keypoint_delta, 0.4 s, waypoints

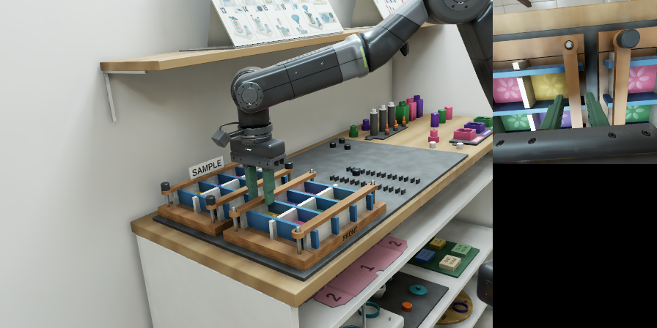R 0 337 840, 0 100 0, -72 0 69, 34. Base. Camera 414, -3 30 95, 100 9 0

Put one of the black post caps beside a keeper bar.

R523465527505499497496499505 B500500500
